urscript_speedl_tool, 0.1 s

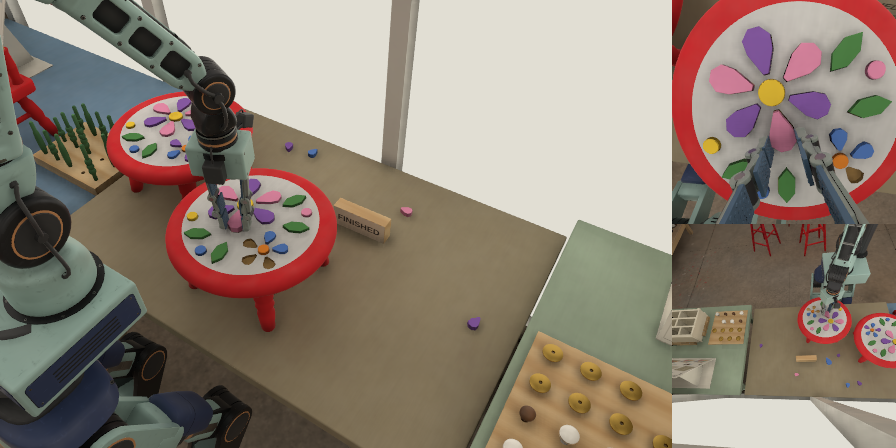R -194 730 706, 0 100 0, 99 0 -14, 30. Base. Camera 917, -1 73 69, 100 1 0

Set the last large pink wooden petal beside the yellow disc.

speedl(in_tool([0.000, 0.001, 0.019, 0.00, 0.00, 0.00]), a=5)
rq_move(253)
set_base([0.000, 0.000, 0.00])
